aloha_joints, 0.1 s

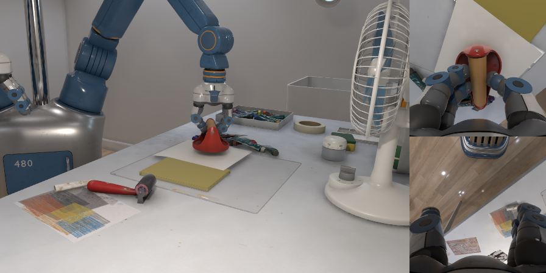R joints -17 29 6 102 -25 60 -53, 446 -52 169, 0 0 -100, 0 100 0, 115, tips 0 -72 116, 15 70 117, -15 70 117. L joints 4 24 -38 102 -1 46 37, 385 455 92, 0 0 -100, -27 -96 0, 19, tips 0 23 116, 15 -19 117, -15 -19 117. Torso joints 60. Camera 1245 139 320, -91 31 -27, 32 95 4
[0.064, 0.419, -0.672, 1.785, -0.025, 0.799, 0.645, 0.17, 0.000, 0.023, 0.116, 0.015, -0.019, 0.117, -0.015, -0.019, 0.117, -0.304, 0.504, 0.106, 1.776, -0.433, 1.050, -0.917, 1.00, 0.000, -0.072, 0.116, 0.015, 0.070, 0.117, -0.015, 0.070, 0.117, 0.060]

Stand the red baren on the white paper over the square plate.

[0.081, 0.439, -0.662, 1.798, -0.012, 0.769, 0.635, 0.04, 0.000, 0.014, 0.111, 0.015, -0.012, 0.114, -0.015, -0.012, 0.114, -0.304, 0.503, 0.106, 1.777, -0.433, 1.049, -0.917, 1.00, 0.000, -0.072, 0.116, 0.015, 0.070, 0.117, -0.015, 0.070, 0.117, 0.060]
